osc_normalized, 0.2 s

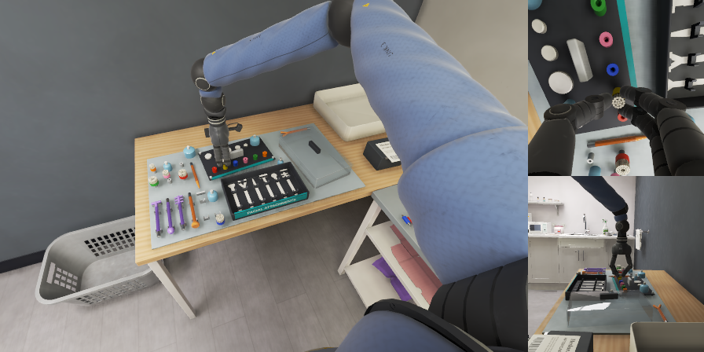R 877 -167 66, -1 -1 -100, -98 22 1, 8, tips 0 -16 176, 15 15 178, -15 14 178. Camera 132 -35 758, 63 -26 -73, -38 -93 0

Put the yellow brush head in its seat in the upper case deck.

[-0.004, -0.002, -0.008, 0.000, 0.000, 0.000, 1.00, 0.000, 0.000, 0.000, 0.000, 0.000, 0.000, 0.000, 0.000, 0.000]
